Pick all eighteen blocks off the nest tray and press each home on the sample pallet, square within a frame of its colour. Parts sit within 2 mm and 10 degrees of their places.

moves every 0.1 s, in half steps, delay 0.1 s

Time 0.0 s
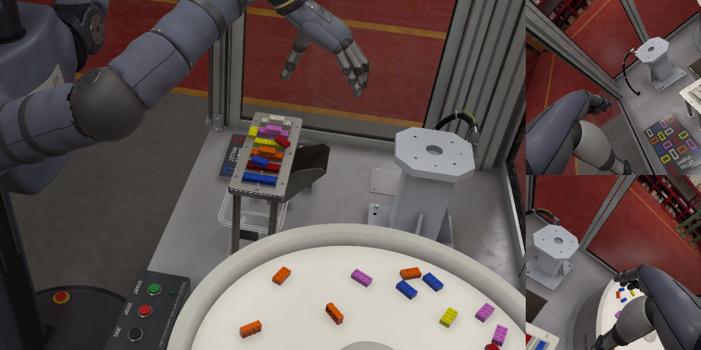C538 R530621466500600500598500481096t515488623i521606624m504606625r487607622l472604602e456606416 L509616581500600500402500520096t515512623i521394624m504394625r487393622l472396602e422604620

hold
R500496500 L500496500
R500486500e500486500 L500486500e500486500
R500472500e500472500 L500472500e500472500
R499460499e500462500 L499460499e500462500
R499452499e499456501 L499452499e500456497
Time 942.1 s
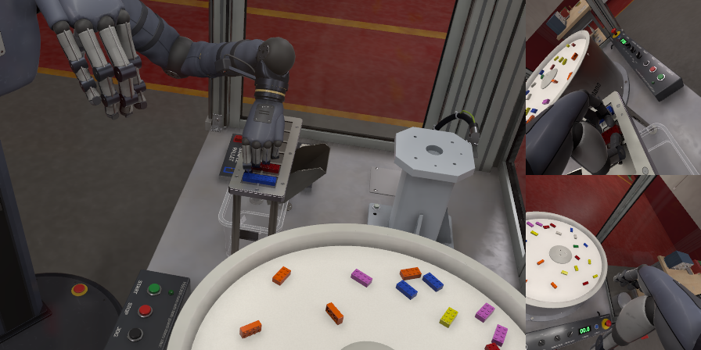C538 R461584395500600500567500426096t515488623i521606624m504606625r487607622l472604602e371569399 L505686489499600497519503598004t519467607i518441608m506455563r490457556l478459551e462668565

L499494499503498500500
L499492499504500498500
hold
L499492499t502479486i505520486
L499490499t502476485i505521486
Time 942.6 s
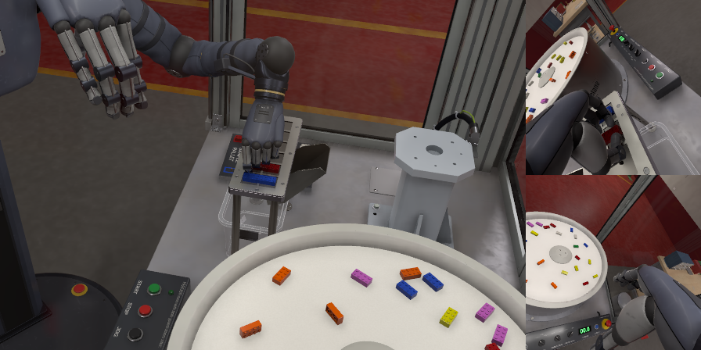C538 R461584395500600500567500426096t515488623i521606624m504606625r487607622l472604602e371569399 L505685489500600500519500598004t519467607i518442608m506455563r490457556l478459551e463667565

hold
L499490499
L499488499
L500488497503500500500t502476483i505521483
L500486497
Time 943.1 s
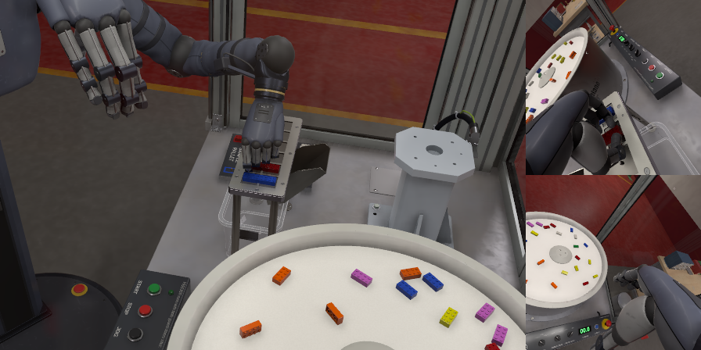C538 R461584395500600500567500426096t515488623i521606624m504606625r487607622l472604602e371569399 L505685489500600500519500598004t519467608i518442610m506455563r490457556l478459551e463667565

L503484497
L503486497500498500500
L497494500497498500500
L492502503494498497500
L497494500499500499500
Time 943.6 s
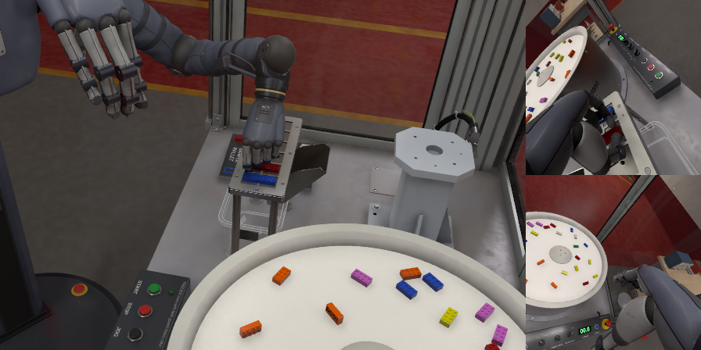C538 R461584395500600500567500426096t515488623i521606624m504606625r487607622l472604602e371569399 L505685489499600501519499598004t520467608i519442610m506455563r490457556l478459551e464666564

L503486497504500501500
L499494499501500501500
L492502500496500499500
L496492499499500499500
L503484497504500501500
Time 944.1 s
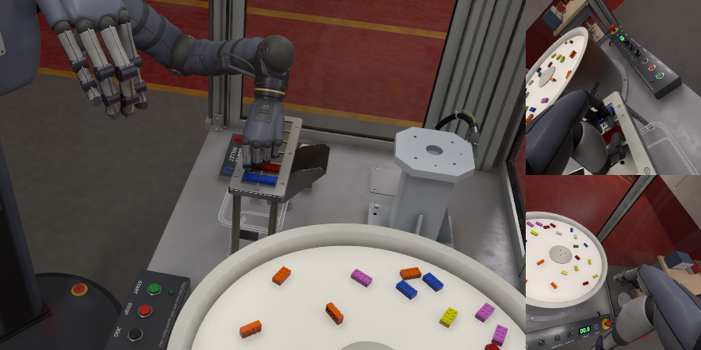C538 R461584395500600500567500426096t515488623i521606624m504606625r487607622l472604602e371569399 L505685489500600500519500598004t519467608i518442610m506455563r490457556l478459551e463666565

L499492499500500500500
L493500502
L496492499
L503482497504500501500
L499492499500500500500
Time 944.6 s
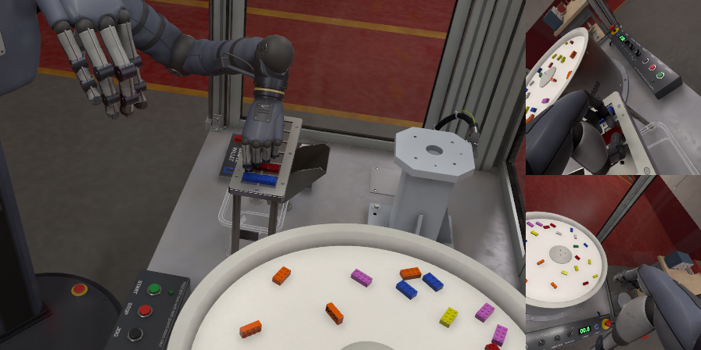C538 R461584395500600500567500426096t515488623i521606624m504606625r487607622l472604602e371569399 L505685489500600500519500598004t519467608i518442610m506455563r490457556l478459551e464666565

L492500500
L496490499
L501482496503500503500
L497492497500500500500
L492500500496500496500e487510502
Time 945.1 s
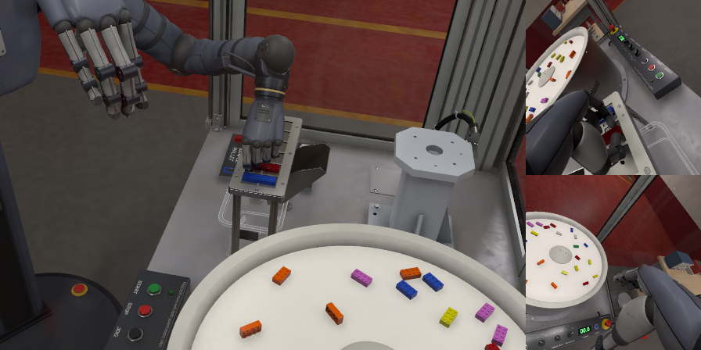C538 R461584395500600500567500426096t515488623i521606624m504606625r487607622l472604602e371569399 L505685489499600501519499598003t519467608i518442610m506455563r490457556l478459551e464666565

L496490499499500499500
L503480494506500503500
L497490497501500501500
L493500502494500497500
L496490499499500499500
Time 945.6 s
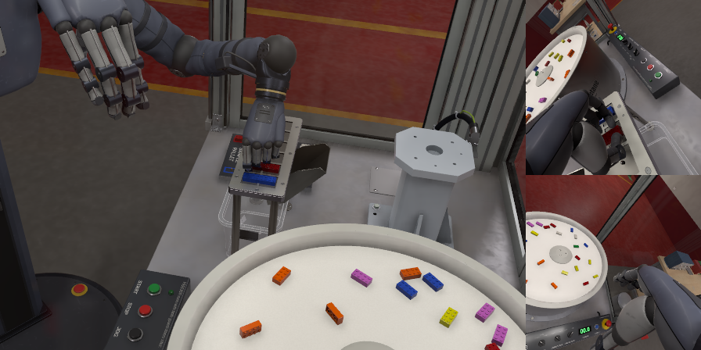C538 R461584395500600500567500426096t515488623i521606624m504606625r487607622l472604602e371569399 L505685489499600502519499598003t520467608i519442610m506455563r490457556l478459551e464666564

L501480496504500501500
L497490497500500500500
L492502500494498497500
L496490499499500499500
L501480496504500501500
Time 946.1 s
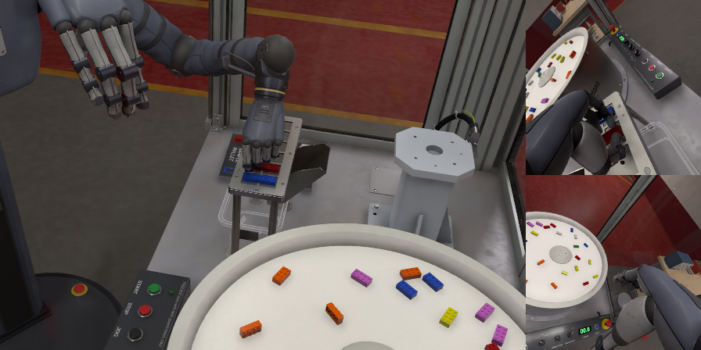C538 R461584395500600500567500426096t515488623i521606624m504606625r487607622l472604602e371569399 L505685489500600500518500598003t519467608i518442610m506455563r490457556l478459551e463667565

L497490497500500500500
L493502502
L496490499
L501480496504500501500
L497490497501500501500
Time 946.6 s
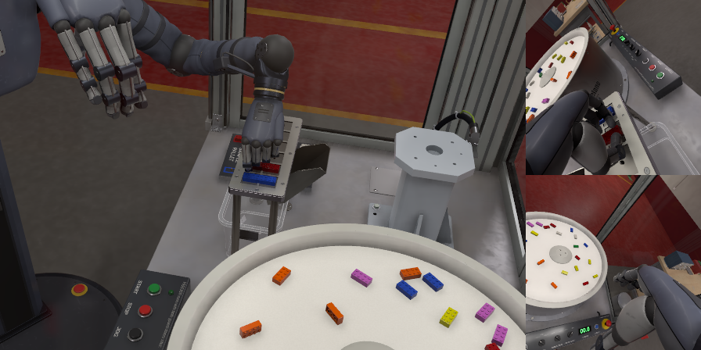C538 R461584395500600500567500426096t515488623i521606624m504606625r487607622l472604602e371569399 L505685489500600500519500598003t519467608i518442610m506455563r490457556l478459551e464666565

L493502502494500497500
L496490499499500499500
L503478494506500503500
L501484496503500500500
L499490499497498497500
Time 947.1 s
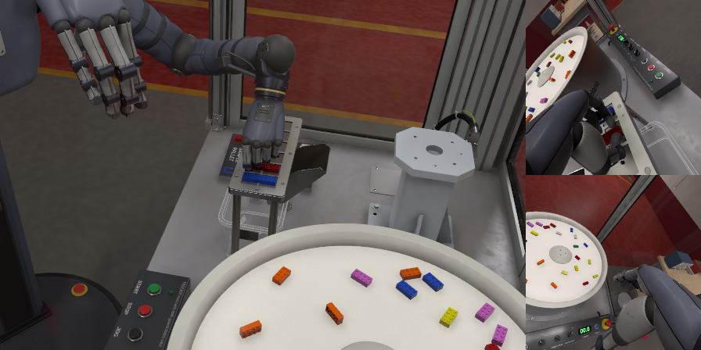C538 R461584395500600500567500426096t515488623i521606624m504606625r487607622l472604602e371569399 L505684489498600502519498598003t519467609i518442610m506455563r490457556l478459551e465665564

L499492499
L499492499499500499500
hold
hold
L494500500499500499500
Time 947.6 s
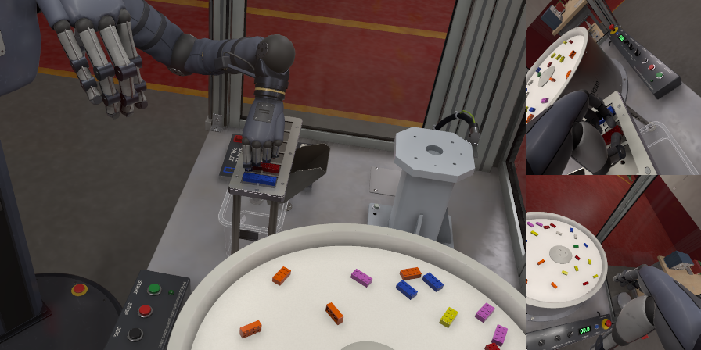C538 R461584395500600500567500426096t515488623i521606624m504606625r487607622l472604602e371569399 L505684489500600501519499598003t520467608i519442610m506455563r490457556l478459551e464666565

L492504500496500499500
L497492497501500501500
L503480494506500503500
L497492497501500501500
L493502502494498497500
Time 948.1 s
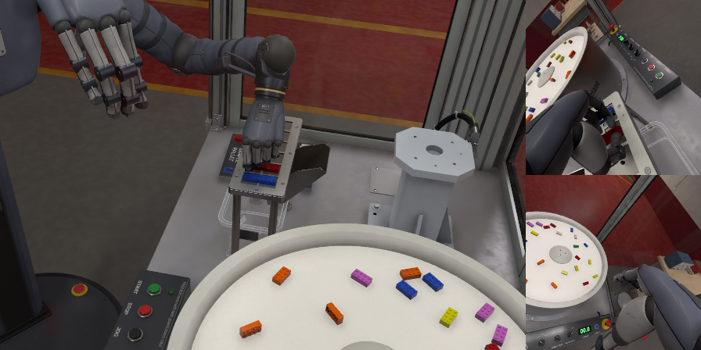C538 R461584395500600500567500426096t515488623i521606624m504606625r487607622l472604602e371569399 L505684489499600502519498598003t520467608i518442611m506455563r490457556l478459551e465665565

L496492499499500499500
L501482496504500501500
L497492497501500501500
L493502502494500497500
L496492499499500499500
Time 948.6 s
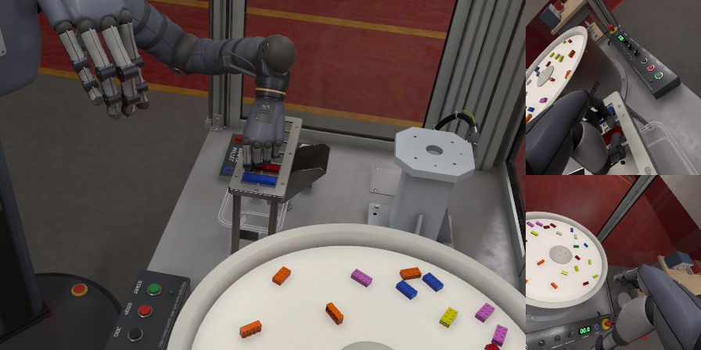C538 R461584395500600500567500426096t515488623i521606624m504606625r487607622l472604602e371569399 L505684489499600501519499598003t520467608i519442610m506455563r490457556l478459551e464666565

L503482494506500503500
L497492497501500501500
L493502502496498496500e483512504
L496492499499500499500
L501482496504500501500
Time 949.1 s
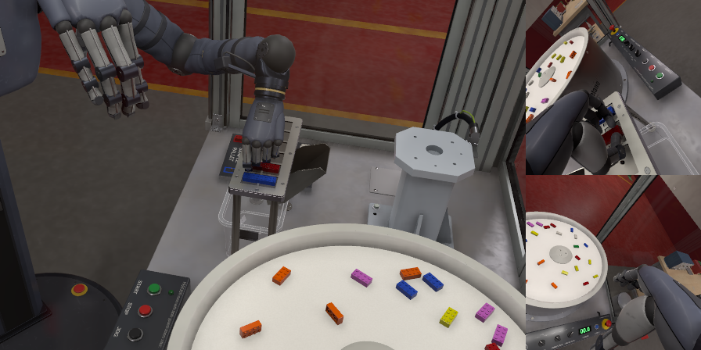C538 R461584395500600500567500426096t515488623i521606624m504606625r487607622l472604602e371569399 L505685489500600500518500598003t519467608i518442610m506455563r490457556l478459551e463666565

L497492497501500501500
L493502502494500497500
L496492499499500499500
L503482494506500503500
L497492497501500501500
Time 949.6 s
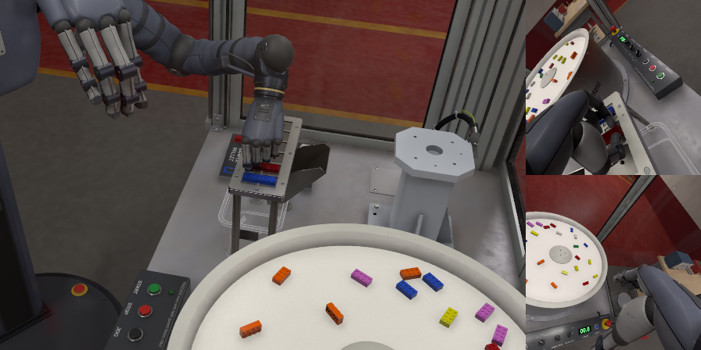C538 R461584395500600500567500426096t515488623i521606624m504606625r487607622l472604602e371569399 L505684489500600500519500598003t519467608i518442611m506455563r490457556l478459551e464666565

L493502502494498497500
L496492499499498499500
L501480496504500501500
L497492497
L492502500496500496500
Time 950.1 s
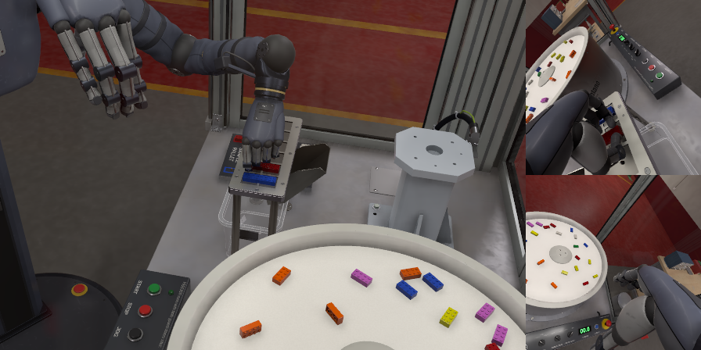C538 R461584395500600500567500426096t515488623i521606624m504606625r487607622l472604602e371569399 L505684489499600502519499598003t519467608i518442611m506455563r490457556l478459551e464666565

L496492499499500499500
L501482496504500501500
L497492497501500501500
L493502502494500497500
L496492499499500499500
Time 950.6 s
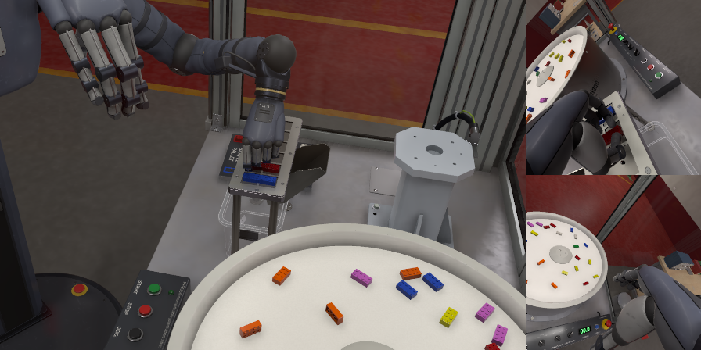C538 R461584395500600500567500426096t515488623i521606624m504606625r487607622l472604602e371569399 L505684489499600501519499598003t520467608i518442610m506455563r490457556l478459551e464666565

L503482494504500501500
L497492497501500501500
L493502502494500497500
L496492499499500499500
L501482496506500503500
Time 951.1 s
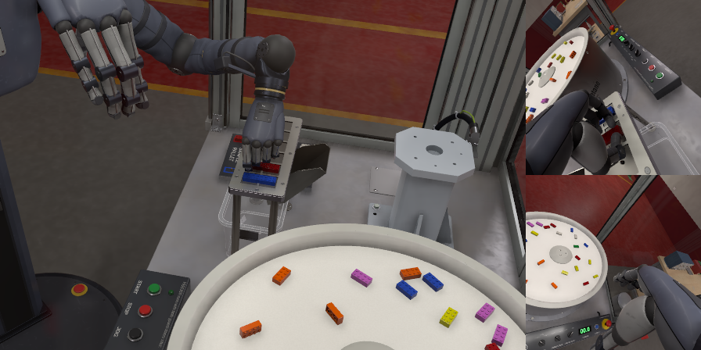C538 R461584395500600500567500426096t515488623i521606624m504606625r487607622l472604602e371569399 L505684489500600499519501598003t519467608i518442610m506455563r490457556l478459551e464666566

L497492497501500501500
L493502502496498496500
L496492499499498499500
L503480494504500501500
L497492497500500500500
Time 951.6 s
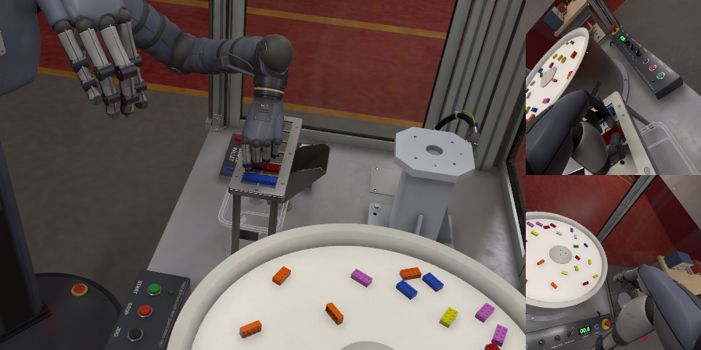C538 R461584395500600500567500426096t515488623i521606624m504606625r487607622l472604602e371569399 L505684489500600500518500598003t519467608i518442611m506455563r490457556l478459551e464666565

L493502502494500497500
L496492499499500499500
L503482494506500503500
L497492497503500500500
L493502502496500496500
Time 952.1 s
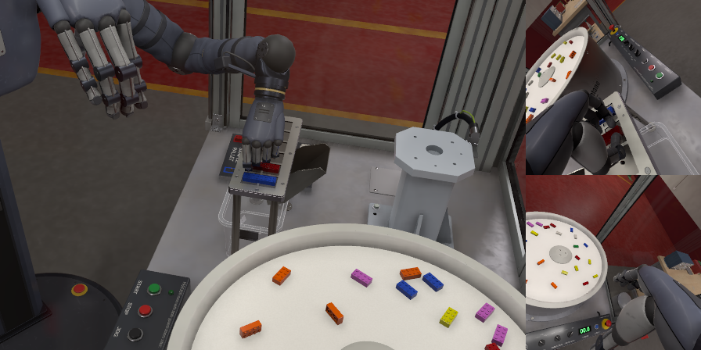C538 R461584395500600500567500426096t515488623i521606624m504606625r487607622l472604602e371569399 L505684489499600502519499598003t520467608i518442611m506455563r490457556l478459551e465665565

L496492499499500499500
L501482496504500501500
L497492497501500501500
L493502502494498497500
L496492499499498499500
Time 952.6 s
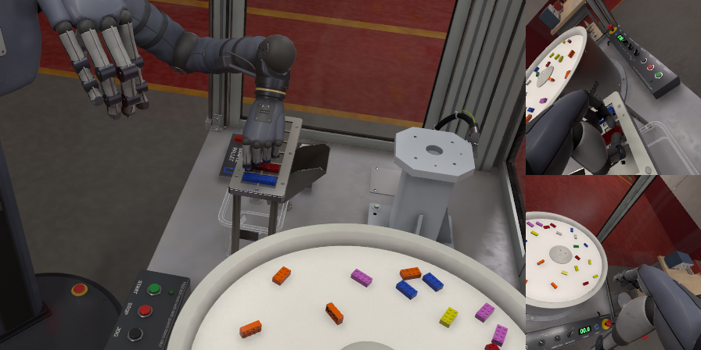C538 R461584395500600500567500426096t515488623i521606624m504606625r487607622l472604602e371569399 L505684489499600501519499598003t520467608i519442610m506455563r490457556l478459551e465665566

L503482494506500503500
L497492497501500501500
L493502502494500497500
L496492499499500499500
L501482496504500501500
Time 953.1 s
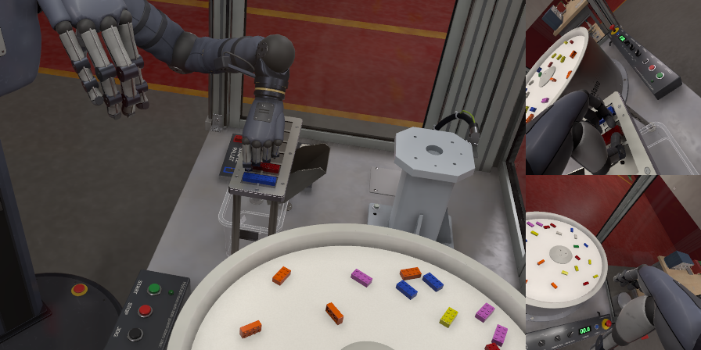C538 R461584395500600500567500426096t515488623i521606624m504606625r487607622l472604602e371569399 L505684489500600499519501598003t519467608i518442610m506455563r490457556l478459551e464665566

L497492497501500501500
L492502500496500496500e485510502
L496492499499500499500
L501482496504500501500
L497492497501500501500
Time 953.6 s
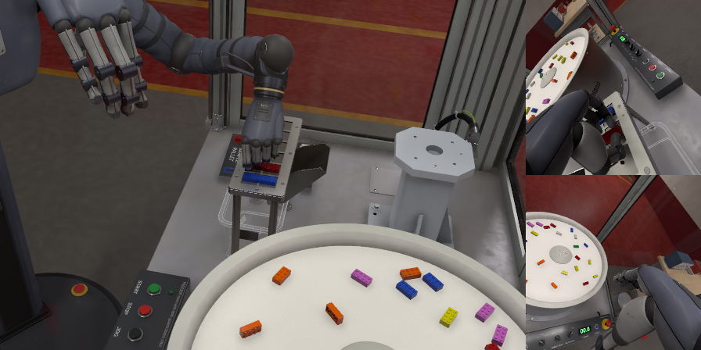C538 R461584395500600500567500426096t515488623i521606624m504606625r487607622l472604602e371568399 L505684489500600500519500598003t519467608i518442611m506455563r490457556l478459551e464665565

L493502502496498499500
L496492499499500499500
L501482496504500501500
L497492497501500501500
L492502500496500496500
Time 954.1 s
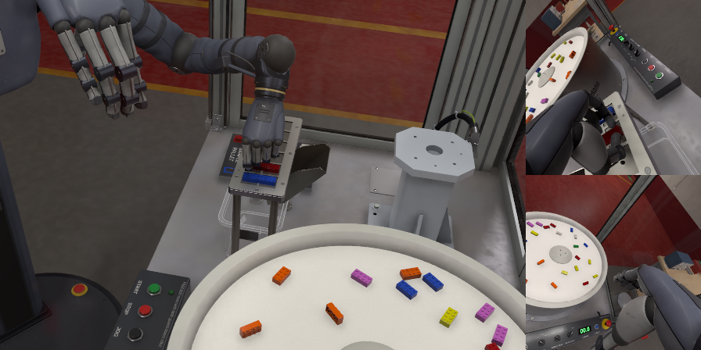C538 R461584395500600500567500426096t515488623i521606624m504606625r487607622l472604602e371569399 L505684489499600501519499598003t519467608i518442611m506455563r490457556l478459551e465665565

L496492499500500497500
L501482496504500501500
L497492497501500501500
L493502502494500497500
L496492499499500499500
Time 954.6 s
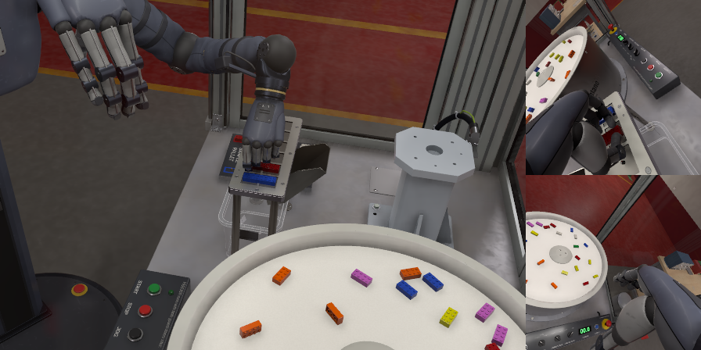C538 R461584395500600500567500426096t515488623i521606624m504606625r487607622l472604602e371569399 L505684489499600501519499598003t520467608i518442610m506455563r490457556l478459551e465665565

L503482494506500503500
L497492497501500501500
L493502502494498497500
L496492499499498499500
L503480494506500503500
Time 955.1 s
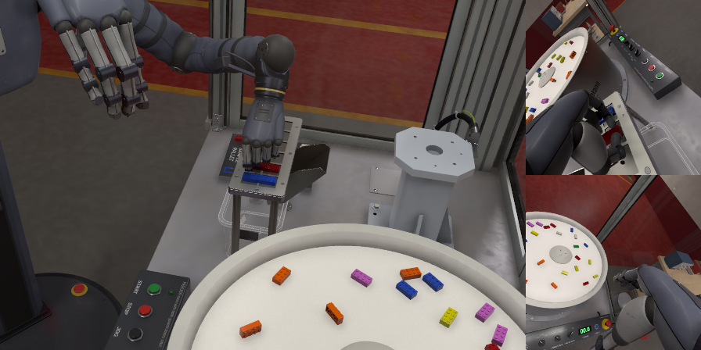C538 R461584395500600500567500426096t515488623i521606624m504606625r487607622l472604602e371569399 L505684489500600499519501598003t519467608i518442610m506455563r490457556l478459551e464665566

L501484496504500501500
L499492499497500497500
hold
hold
hold
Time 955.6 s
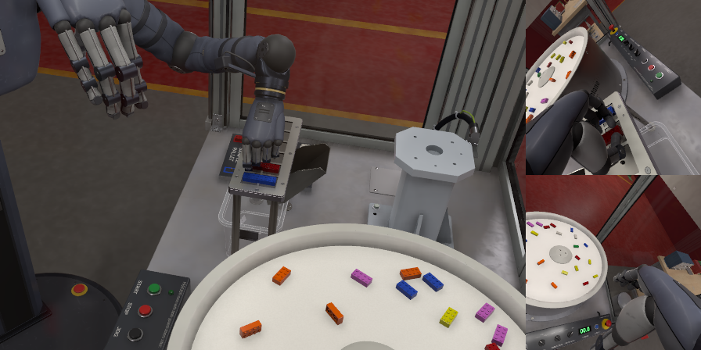C538 R461584395500600500567500426096t515488623i521606624m504606625r487607622l472604602e371569399 L505684489499600501519499598003t520467608i518442611m506455563r490457556l478459551e465665566

L494500500499498499500
L492504500497498497500
L497490497501500501500
L503480494506502503500
L497492497500500500500
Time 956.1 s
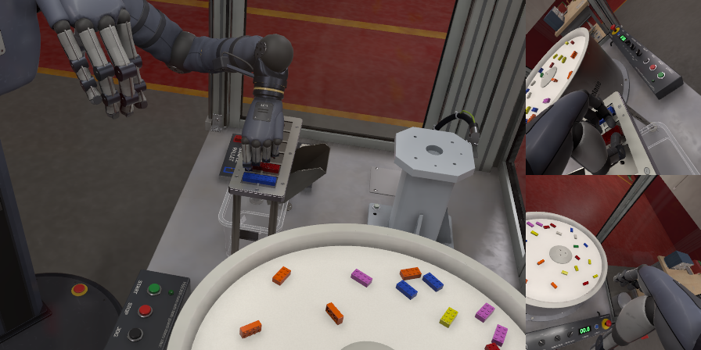C538 R461584395500600500567500426096t515488623i521606624m504606625r487607622l472604602e371569399 L505684489500600500518500598003t519467608i518442611m506455563r490457556l478459551e464665566

L493502502494498497500
L493498502500500500500t501482489i503515491
L505484497506500503500i503515491
L507492498504500501500t497500502i499499503m500502511r500503510l501502508
Lt498498501
